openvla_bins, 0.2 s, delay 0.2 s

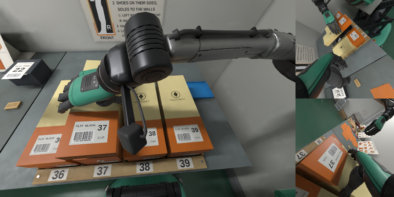R -130 25 296, -14 36 92, -99 0 -15, 96, tips -2 -12 119, 24 131 109, 3 113 120, -15 112 117, -29 118 91. L -489 -43 203, -30 49 82, -94 -5 -32, 30, tips 15 -24 124, 21 -69 125, 4 -69 125, -12 -70 121, -28 -72 109. Base. Head -5 41. Camera 408, 2 -60 -80

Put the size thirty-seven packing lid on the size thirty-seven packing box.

127 134 135 128 128 128 255 128 128 128 128 128 128 128 128 128 128 128 128 128 128 128 128 128 128 128 128 128 81 128 128 128 128 128 128 128 128 128 128 128 128 128 128 128 128 128 128 128 128
